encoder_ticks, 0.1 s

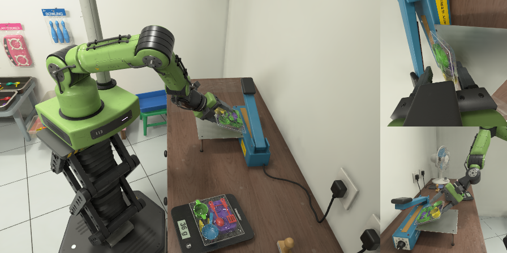R joints -16 66 35 118 -4 -40 57, 342 402 134, 32 72 -61, -48 -44 -76, 60. Torso joints 309. Camera 826 -354 759, -52 60 -61, 76 66 0
1868,2803,2443,3388,1997,1588,2693,60,309

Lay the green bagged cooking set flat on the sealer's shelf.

1887,2827,2435,3417,1963,1552,2644,60,309
